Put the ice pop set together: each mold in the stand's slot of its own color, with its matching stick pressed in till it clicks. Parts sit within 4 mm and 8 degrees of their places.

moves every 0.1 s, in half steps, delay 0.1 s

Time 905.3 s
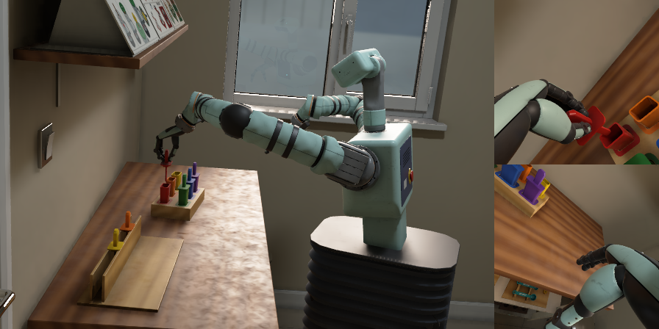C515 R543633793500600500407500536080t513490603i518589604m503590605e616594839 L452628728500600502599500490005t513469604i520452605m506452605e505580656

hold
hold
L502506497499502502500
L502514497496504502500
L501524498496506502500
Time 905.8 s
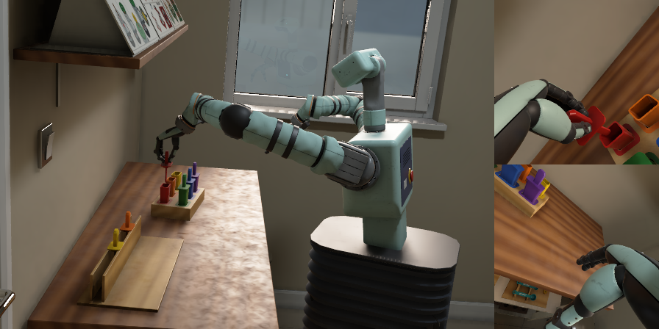C515 R543633793500600500407500536080t513490603i518589604m503590605e616594839 L452630728499600500599501488005t514469604i520451605m506452605e505581656

L501534498499506502500
L502540497499506502500
L504538498499504502500e495518504
L503534499499502502500e496514509
L501528498
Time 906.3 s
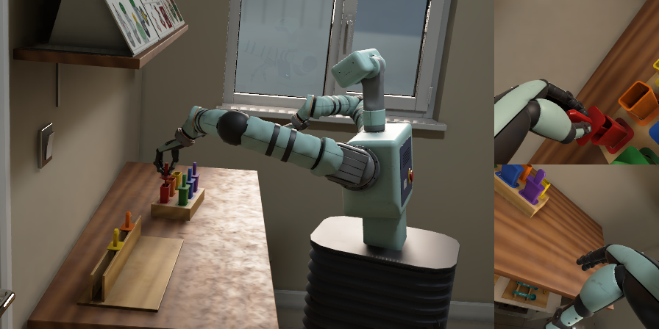C515 R543633793500600500407500536080t513490603i518589604m503590605e616594839 L452640728498600498599502484005t514469604i520452605m506452605e504585655

L501524498
L502522497
L502520497
L501516498
L501510498
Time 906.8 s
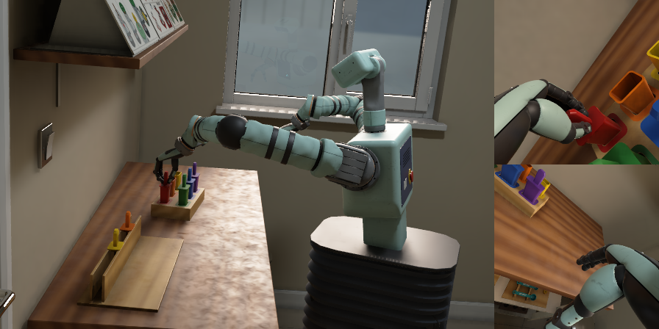C515 R543633793500600500407500536080t513490603i518589604m503590605e616594839 L452646728498600498599502484005t514469604i520451605m506452605e503588656

L502510497
hold
hold
L499506497t500490496i499505498m499505498
L501502496t500496499i500502500m500502500
L501498496t500501500i500499500m500499500
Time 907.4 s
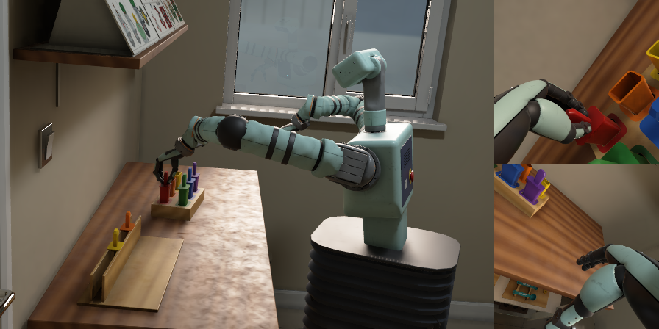C515 R543633793500600500407500536080t513490603i518589604m503590605e616595839 L452646728497600498599502484005t514469604i520451605m506452605e503588656

L501494498t500501500i500499500m500499500
L502482497t500502500i500498500m500498500
L502466494t500502500i500497500m500498500
L501448488t500503500i500496500m500496500
L500438476t500503500i500498500
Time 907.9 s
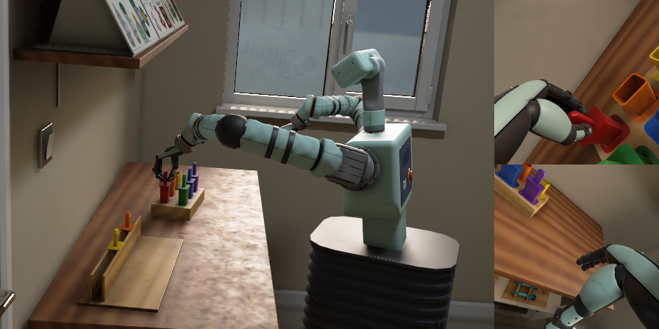C515 R543633793500600500407500536080t513490603i518589604m503590605e616594839 L452643728498600498599502484010t514472604i521449605m506450605e503586655

L492448444i500498500
L485468412501498498500t500502500
L482486398501496498500t499501500m499499500
L482496396t499501500e515498428
L482500396499496497500
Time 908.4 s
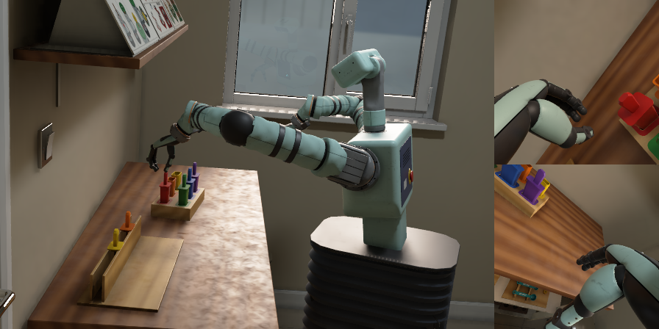C515 R543633793500600500407500536080t513490603i518589604m503590605e616594839 L449633711498600499599502485017t513475604i521446605m506446605e506582640

L482500398501492498500
L482504398500492500500
L482504398500494500500
L480504397501494498500
L482504398499494497500
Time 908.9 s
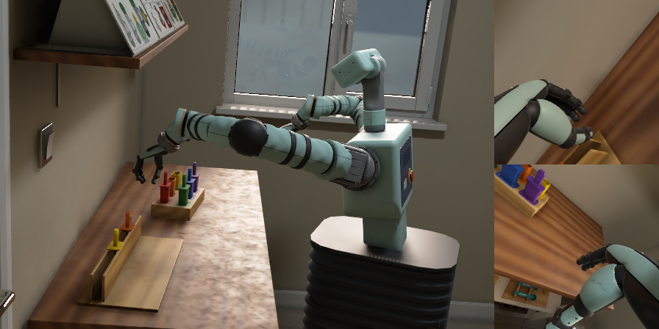C515 R543633793500600500407500536080t513490603i518589604m503590605e616594839 L444634682499600500600501491017t513475604i521446605m505446605e513583620

L482504398498494499500
L483506401500494500500
L486510411
L489512424500498500500
L492514448
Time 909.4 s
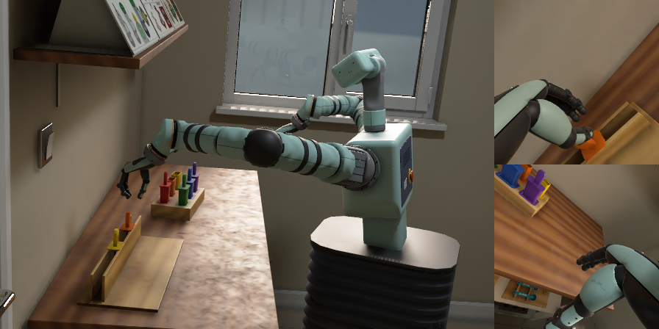C515 R543633793500600500407500536080t513490603i518589604m503590605e616594839 L439637655500600500600500495017t513476604i521446605m505446605e522586608

L496514471
L501506488
L502500497
hold
hold
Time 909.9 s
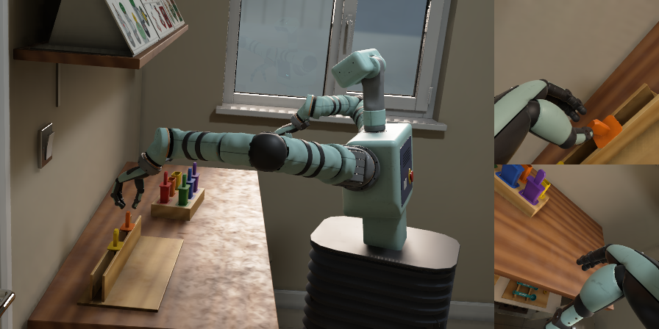C515 R543633793500600500407500536080t513490603i518589604m503590605e616594839 L438640647500600500600500496017t513476604i521446605m505446605e523587605

hold
hold
L503496502e495494507
L502496504
hold
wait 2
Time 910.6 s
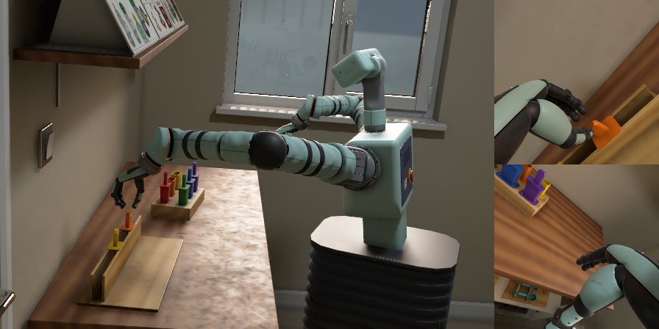C515 R543633793500600500407500536080t513490603i518589604m503590605e616594839 L438640647500600500600500496017t513476604i521446605m505446605e523586605

L503510499500498500500
L503524499
L502536501
L503540502t500499500i499502500m500502500
L503534499t500496499
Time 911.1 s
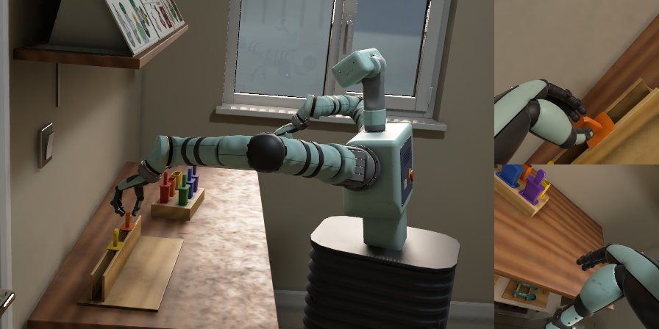C515 R543633793500600500407500536080t513490603i518589604m503590605e616594839 L438647647500600500600500497017t513476604i520446605m505446605e522588606

L503524499t500499500
L503512499t500497500i500505500m500505500
L503502499
L503498499t500497500i500505500m500505500
Lt500497500i500505500m500505500
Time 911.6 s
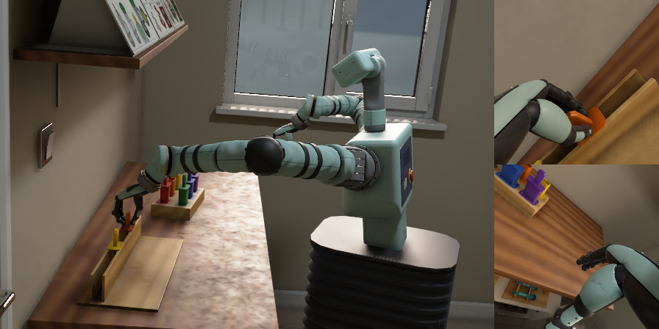C515 R543633793500600500407500536080t513490603i518589604m503590605e616594839 L438652647500600500600500497009t513472604i520451605m505451605e522590606

Lt500500501i500501500m500501500
Lt500496499i499502499m500503498
L504496501t501490497i499505498m500505497
L504484501t502486494i499507497m499507496
L503468499
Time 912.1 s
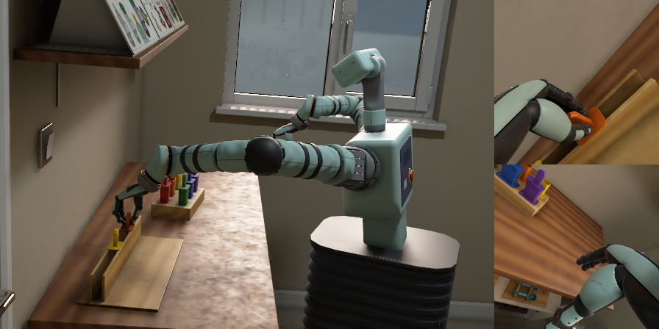C515 R543633793500600500407500536080t513490603i518589604m503590605e616594839 L438651647500600500600500497006t513471604i520452605m506452605e522590606

L503444499t501486495i498508497m499508497
L503424502
L504412515
L507410532
L513426559
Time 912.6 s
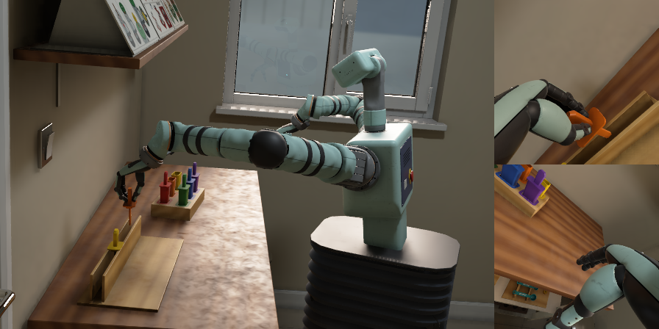C515 R543633793500600500407500536080t513490603i518589604m503590605e616594839 L438633649500600500600500497005t513470604i520453605m505453605e523585606

L516446583e477476540
L518462594500502500500
L520474598500504500500
L521480601
L522484602501504498500
